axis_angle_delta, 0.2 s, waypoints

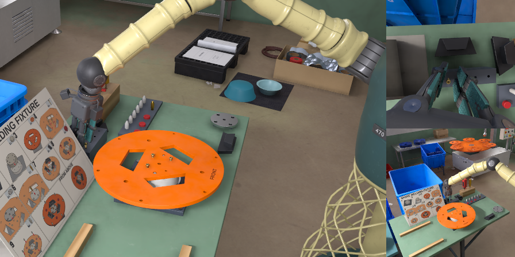R 942 -464 83, 11 -18 -98, -87 -50 0, 24. Base. Camera 1308 813 911, -44 -74 -51, -88 46 9

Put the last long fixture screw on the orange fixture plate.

position: 0.0 0.1 -0.6; rotation: 0.15 -0.85 0.50 0.2
base: 0.0 0.0 0.0
